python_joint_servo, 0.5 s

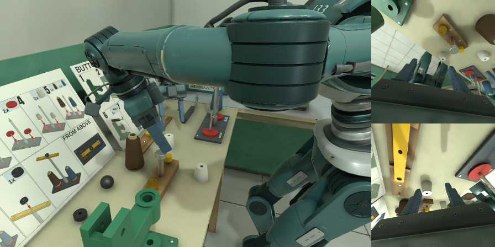R joints 83 13 -105 63 -61 68 -84, 493 8 72, -27 36 -89, -82 -58 1, 57. L joints 94 59 -99 90 -65 97 -120, 411 307 181, -39 -22 -89, 50 -87 0, 76. Torso joints 417. Base. Camera 236 730 445, 25 -86 -45, -96 -29 3
right.servo_j([1.446, 0.221, -1.827, 1.103, -1.065, 1.178, -1.462])
right.gripper.move(0.057)
left.servo_j([1.634, 1.037, -1.736, 1.568, -1.134, 1.696, -2.090])
left.gripper.move(0.076)
torso.move(0.417)
base.move(0.000, 0.000, 0.000)

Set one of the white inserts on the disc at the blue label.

right.servo_j([1.444, 0.112, -1.822, 1.065, -1.082, 1.120, -1.313])
